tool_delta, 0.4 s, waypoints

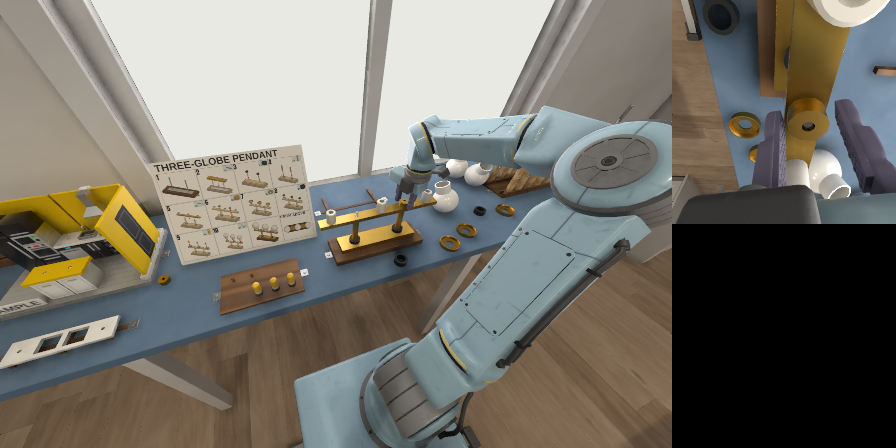R 211 410 514, 0 100 0, -57 0 82, 36. Base. Camera 1429, 0 69 72, 100 0 0

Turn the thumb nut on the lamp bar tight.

R491505500500500429500
